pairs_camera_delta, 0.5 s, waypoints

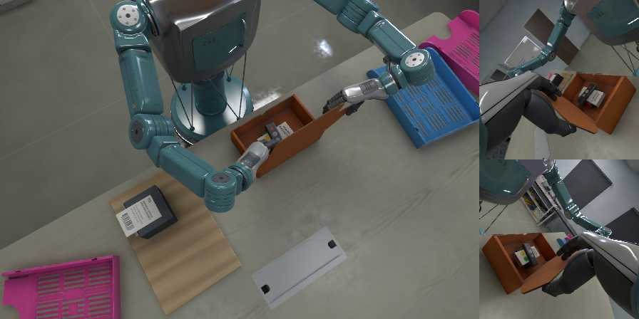R 57 4 839, 26 15 95, 56 -83 -2, 64, tips 15 7 124, 21 86 125, 4 86 125. L 286 -137 890, -27 48 84, 93 -9 35, 64, tips 15 -7 125, 21 -86 126, 4 -86 125. Base. Camera 1744, 0 -33 -94

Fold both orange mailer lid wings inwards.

R: position x=-2 y=-14 z=-2 rotation rx=+5.3 ry=+8.5 rz=+17.2 grip=+1 thumb thumb_x=+0 thumb_y=+0 thumb_z=+0 index index_x=+0 index_y=+0 index_z=+0 middle middle_x=+0 middle_y=+1 middle_z=+1 | L: position x=-11 y=-9 z=-4 rotation rx=-0.1 ry=-11.8 rz=-15.9 grip=+1 thumb thumb_x=+0 thumb_y=+0 thumb_z=+0 index index_x=+0 index_y=+1 index_z=+0 middle middle_x=+0 middle_y=+1 middle_z=+0
